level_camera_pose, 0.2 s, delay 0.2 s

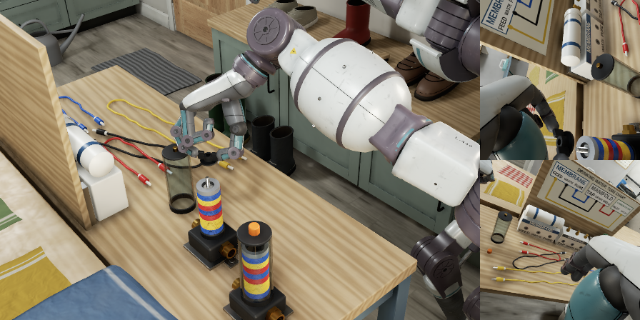R 75 515 1364, 0 100 0, -96 0 -29, 119, tips 21 -14 152, 30 130 154, 6 130 155. L -92 643 891, -12 88 -45, 97 0 -25, 20, tips 24 -30 133, 26 -85 135, 9 -56 78. Camera 859, -3 59 81, 100 5 0
R519629591500600500404500471119t500500500i500500500m500500500 L477661473488588455597500475020t500500500i500500500m500500500

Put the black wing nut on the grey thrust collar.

L476659470489588454597501477005t500491497i501510497
